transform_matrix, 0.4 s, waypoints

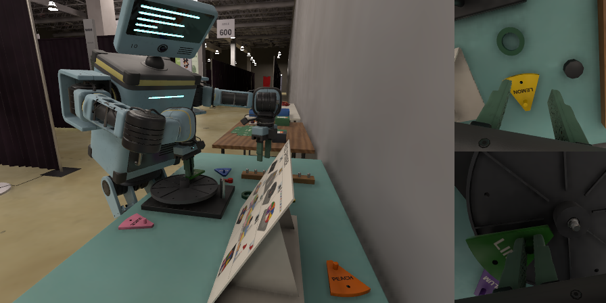R 238 16 89, -1 5 -100, 9 -99 -5, 10. L 484 177 161, 0 -1 -100, 4 100 -1, 46. Base. Camera 914 -635 433, -58 77 -27, 80 60 0
right matrix: 0.996 0.093 -0.015 0.238 0.093 -0.994 0.052 0.016 -0.010 -0.054 -0.999 0.089; gripper: 0.010
left matrix: -0.999 0.037 -0.004 0.484 0.037 0.999 -0.009 0.177 0.004 -0.009 -1.000 0.161; gripper: 0.046
base: 0.000 0.000 0.000

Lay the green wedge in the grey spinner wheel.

right matrix: 0.996 0.084 -0.022 0.239 0.085 -0.995 0.054 0.016 -0.018 -0.056 -0.998 0.077; gripper: 0.000
